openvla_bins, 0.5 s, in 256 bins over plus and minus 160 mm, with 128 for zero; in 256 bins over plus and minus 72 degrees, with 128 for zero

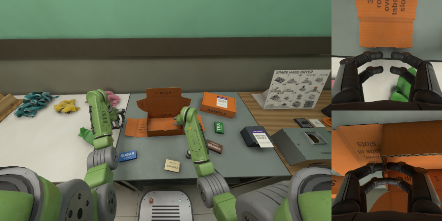R 109 79 790, -1 22 98, -100 2 -2, 0, tips 18 -8 129, 18 7 130, -18 6 129, -18 -5 128. L -305 94 768, 18 63 76, 5 76 -65, 14, tips 19 15 131, 18 -15 131, -18 -15 131, -18 15 130. Base. Head 0 50. Camera 702, 0 -65 -76

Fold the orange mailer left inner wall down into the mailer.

128 128 128 128 128 128 0 128 128 128 128 128 128 128 128 128 128 128 128 130 149 153 128 130 125 29 128 128 128 128 128 128 128 128 128 128 128 128 128 128 128 128 128
